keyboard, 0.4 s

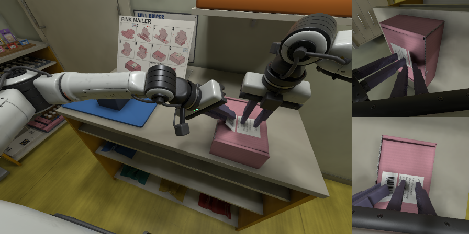R 235 327 309, 8 97 22, 93 0 -36, 28. L 166 315 319, 76 60 25, -65 72 25, 13. Base. Head 16 45. Camera 1218, 0 71 71, 100 0 0

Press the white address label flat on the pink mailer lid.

L> a18 r18 w7
